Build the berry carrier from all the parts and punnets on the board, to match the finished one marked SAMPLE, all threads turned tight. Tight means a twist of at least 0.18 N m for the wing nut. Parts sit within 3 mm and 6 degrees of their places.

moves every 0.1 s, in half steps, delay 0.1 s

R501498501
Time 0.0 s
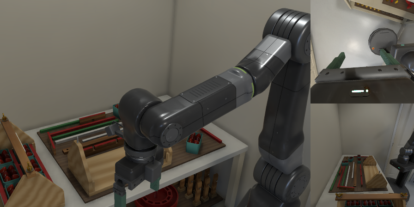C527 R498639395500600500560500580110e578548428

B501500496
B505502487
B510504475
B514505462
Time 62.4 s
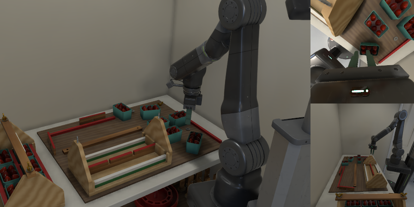C527 R546674551500600499520501598024e564548490

R555532552501536499500
R555534552501536499500
R554536551500536500500
R553536552501536501500
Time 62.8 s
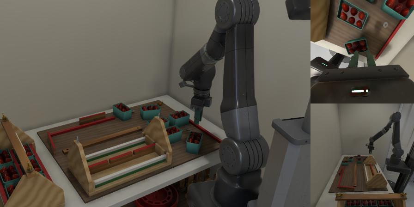C527 R558681563500600499547501588024e564552503

R551538551501536499500
R550540546501534499500
R547544546501534499500
R545544540501534499500
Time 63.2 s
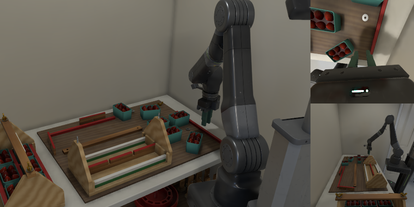C527 R569690574499600499569501572024e567558518

R531540528501526499500
R518530516500518500500
R508516506500510500500
hold
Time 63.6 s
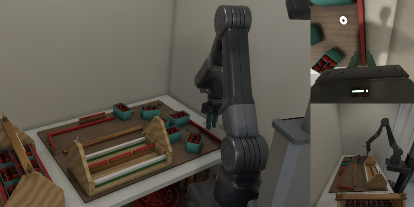C527 R577699581500600499582501557024e569564529

hold
hold
hold
R497500497
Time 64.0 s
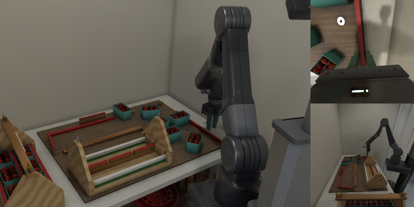C527 R577699582500600500583500556024e569564529

hold
R499498496
hold
hold
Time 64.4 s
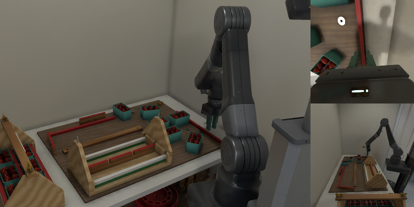C527 R577699581500600500583500556024e569564529

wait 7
R500514500
R500530500
R500534500
R501526499
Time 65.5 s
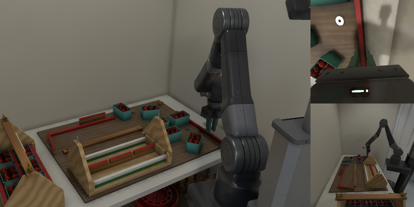C527 R577704582500600499583500556024e568566532

R500522497
R500518497
R500512497
hold
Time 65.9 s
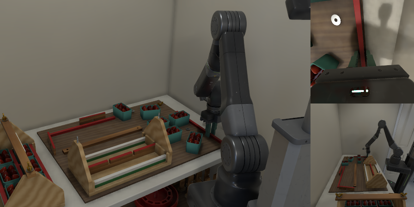C527 R577708581500600499583501556024e568569536

hold
R500498500503500500483
hold
R500498497500500500500
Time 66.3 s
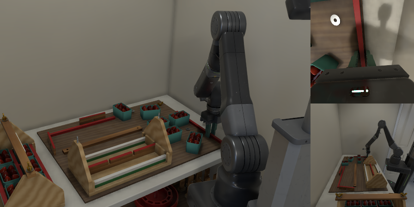C527 R577709582500600501583500556024e568570536

hold
hold
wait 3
R499472499
R497444497499506499500
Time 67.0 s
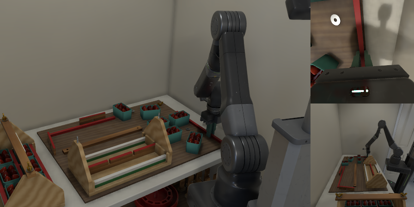C527 R577709581500600500583500556012e568570536

R488420492499514499500
R474408489497522497500
R457406482497528497500
R443412476496528498500
